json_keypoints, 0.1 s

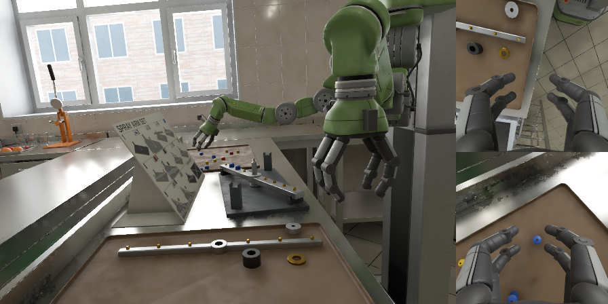R 735 -419 57, 52 -29 -80, -48 -88 0, 42, tips 18 -29 147, 18 29 147, -18 29 147, -18 -29 147. L 345 610 149, 0 0 -100, -98 -18 0, 55, tips 19 36 146, 18 -35 146, -18 -36 146, -18 35 146. Base. Camera 533 1102 327, 4 -98 -20, -100 -3 -7
{"right": {"points": [672.7, -383.6, 153.0, 750.1, -391.6, 56.5, 720.2, -445.6, 56.8], "thumb": [18.4, -28.7, 146.9], "index": [18.4, 28.9, 146.8], "middle": [-18.4, 29.2, 146.9], "ring": [-18.4, -29.1, 146.7]}, "left": {"points": [345.0, 610.1, 269.0, 308.2, 603.2, 149.1, 381.8, 616.6, 149.0], "thumb": [18.5, 35.6, 146.1], "index": [18.4, -35.2, 146.1], "middle": [-18.4, -35.9, 146.1], "ring": [-18.4, 35.5, 146.4]}, "base": [0.0, 0.0, 0.000]}

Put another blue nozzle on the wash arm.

{"right": {"points": [683.4, -398.7, 146.4, 761.5, -406.9, 50.5, 731.7, -461.0, 50.8], "thumb": [18.4, -28.8, 146.9], "index": [18.4, 29.0, 146.7], "middle": [-18.4, 29.3, 146.8], "ring": [-18.4, -29.2, 146.6]}, "left": {"points": [345.0, 610.0, 268.9, 308.2, 603.2, 148.9, 381.6, 616.6, 148.9], "thumb": [18.5, 35.0, 146.0], "index": [18.4, -35.4, 146.1], "middle": [-18.4, -36.2, 146.1], "ring": [-18.4, 35.7, 146.4]}, "base": [0.0, -0.1, 0.000]}
